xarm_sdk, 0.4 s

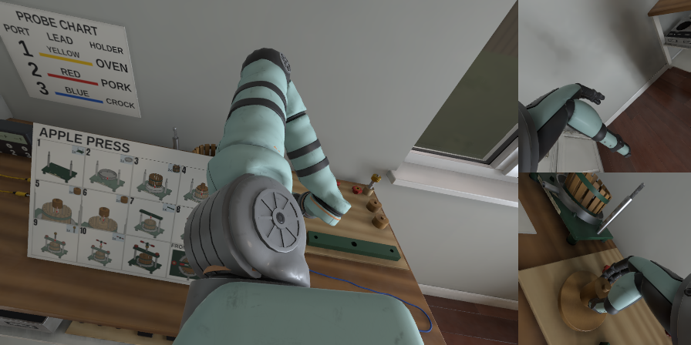R -37 -527 856, 2 -7 -100, 34 -94 7, 34, tips 13 15 104, 18 62 105, 3 62 105. L 395 397 1072, 0 0 -100, -100 0 0, 81, tips 13 10 103, 18 -89 104, 3 -89 105. Base. Head -85 38. Camera 85 -86 1344, -3 -79 -62, -98 -9 16
right.set_servo_cartesian([-36.6, -526.6, 856.3, 175.8, 0.0, 20.1])
right.set_gripper_position(360)
right.move_thumb(12.9, 15.3, 104.3)
right.move_index(18.1, 62.0, 105.3)
right.move_middle(3.1, 62.0, 104.9)
left.set_servo_cartesian([395.5, 396.6, 1072.3, 179.8, -0.1, -90.0])
left.set_gripper_position(850)
left.move_thumb(12.7, 10.3, 103.3)
left.move_index(17.8, -89.0, 104.3)
left.move_middle(3.5, -89.5, 105.3)
base.move(0.0, 0.0, 0.0)
head.move(-85.0, 38.0)

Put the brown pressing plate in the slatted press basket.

right.set_servo_cartesian([-34.9, -527.6, 878.9, 175.8, 0.0, 20.1])
right.set_gripper_position(192)
right.move_thumb(13.8, 33.7, 100.3)
right.move_index(17.2, 49.0, 102.4)
right.move_middle(4.1, 54.1, 103.0)
left.set_servo_cartesian([395.2, 396.3, 1072.5, 179.7, -0.1, -90.0])
base.move(-0.1, 0.0, 0.0)
head.move(-84.9, 38.0)
